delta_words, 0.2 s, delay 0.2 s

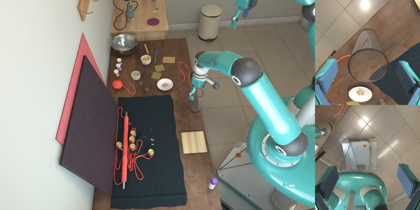R 356 598 918, 0 100 0, 67 0 74, 96. L 174 897 745, 0 100 0, -67 0 -74, 96. Camera 1038, -3 80 60, 100 4 0

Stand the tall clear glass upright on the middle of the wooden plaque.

R right 0 L left 1 down 23 near 1 tipaway 0
